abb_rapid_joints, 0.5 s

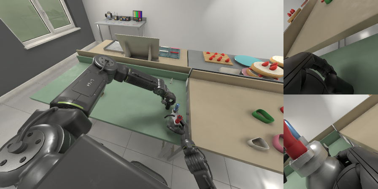R joints -10 27 -34 119 -16 -16 115, 420 -16 881, 33 92 -20, 94 -34 1, 66, tips 14 0 104, 18 78 105, 4 79 105, -10 79 102, -22 76 91. L joints 89 27 -119 87 78 -25 20, 562 41 853, 0 0 -100, -64 77 0, 29, tips 13 -18 104, 20 -59 106, 5 -59 105, -8 -34 55, -18 -33 50. Torso joints 728. Base. Head 27 48. Camera 122 35 1396, 59 30 -75, 45 -89 0
T_ROB_R: MoveAbsJ [-10.4,26.6,-33.9,119.4,-16.2,-16.3,114.5], vmax, fine, tool0;
T_ROB_R: g_MoveTo 65.8;
T_ROB_R: Set_thumb [13.5,0.2,104.4];
T_ROB_R: Set_index [18.1,78.3,105.3];
T_ROB_R: Set_middle [4.0,78.8,105.4];
T_ROB_R: Set_ring [-9.8,79.3,102.3];
T_ROB_R: Set_little [-21.8,76.1,91.2];
T_ROB_L: MoveAbsJ [89.2,27.3,-118.5,86.8,77.6,-25.1,19.5], vmax, fine, tool0;
T_ROB_L: g_MoveTo 28.9;
T_ROB_L: Set_thumb [12.6,-17.7,104.4];
T_ROB_L: Set_index [20.4,-59.0,105.8];
T_ROB_L: Set_middle [5.3,-59.2,105.2];
T_ROB_L: Set_ring [-8.2,-33.6,55.2];
T_ROB_L: Set_little [-18.2,-32.7,49.7];
Set_torso [728.1];
Set_base [0.0,0.0,0.0];
Set_head [26.6,48.2];

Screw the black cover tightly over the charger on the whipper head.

T_ROB_R: MoveAbsJ [-10.3,26.6,-34.0,119.0,-16.0,-16.4,114.6], vmax, fine, tool0;
T_ROB_R: g_MoveTo 51.3;
T_ROB_R: Set_thumb [11.6,50.2,91.4];
T_ROB_R: Set_index [15.9,47.5,102.2];
T_ROB_R: Set_middle [3.4,63.9,104.4];
T_ROB_R: Set_ring [-9.7,72.2,102.5];
T_ROB_R: Set_little [-21.8,74.0,92.3];
T_ROB_L: MoveAbsJ [89.6,27.4,-118.4,87.1,78.0,-25.4,19.4], vmax, fine, tool0;
T_ROB_L: g_MoveTo 9.5;
T_ROB_L: Set_thumb [15.0,-41.2,96.7];
T_ROB_L: Set_index [18.4,-46.0,101.5];
T_ROB_L: Set_middle [4.8,-47.7,100.7];
T_ROB_L: Set_ring [-8.2,-33.6,52.6];
T_ROB_L: Set_little [-17.2,-32.7,47.7];
